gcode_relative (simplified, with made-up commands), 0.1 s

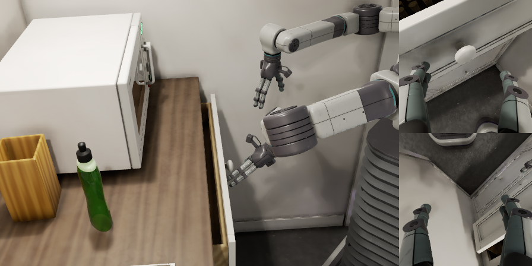R 557 96 200, 0 0 -100, 0 100 0, 126, tips 0 -75 146, 12 74 147, -12 74 147. L 479 375 62, 62 28 -73, 26 -95 -15, 126, tips 0 75 145, 12 -73 147, -12 -74 147. Camera -212 1263 1017, 57 -58 -58, -73 -68 -5

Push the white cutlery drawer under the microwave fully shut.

T2 G91 G1 X9.4 Y9.4 Z0.0
